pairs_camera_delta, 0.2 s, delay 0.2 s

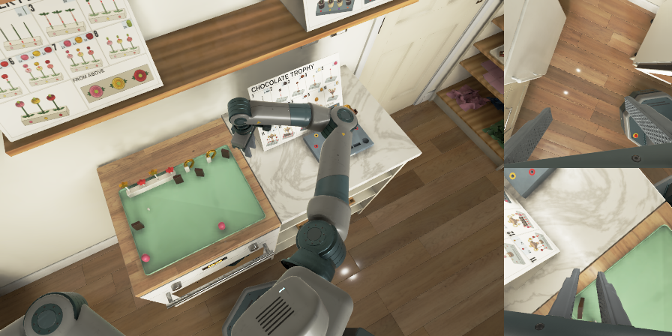R -6 -69 1197, 13 41 90, -38 86 -34, 30. L -646 664 785, 2 46 89, 52 -76 38, 128. Base. Camera 2063, -2 -46 -89

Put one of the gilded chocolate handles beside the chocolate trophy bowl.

R: position x=-50 y=-4 z=+17 rotation rx=-1.8 ry=-7.1 rz=-17.9 | L: position x=+0 y=+0 z=+0 rotation rx=+0.1 ry=+0.0 rz=+0.0 | base forward=+0 left=+0 turn_left=+0.0
